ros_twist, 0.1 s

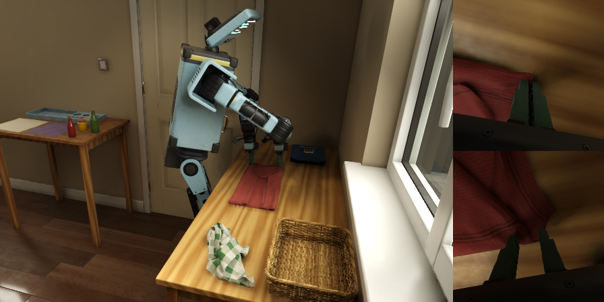R 406 -75 799, 13 -13 -98, 39 92 -7, 28. L 260 -12 786, 14 -12 -98, 41 91 -5, 3. Base. Camera -158 -1637 1508, 15 92 -37, 99 -15 3

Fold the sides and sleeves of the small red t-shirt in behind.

right_twist: {linear: {x: 0.009, y: 0.019, z: 0.002}, angular: {x: 0.00, y: 0.00, z: 0.00}}
right_gripper: {position: 0.037}
left_twist: {linear: {x: 0.000, y: 0.000, z: 0.000}, angular: {x: 0.00, y: 0.00, z: 0.00}}
left_gripper: {position: 0.000}
cmd_vel: {linear: {x: 0.000, y: 0.000}, angular: {z: 0.00}}
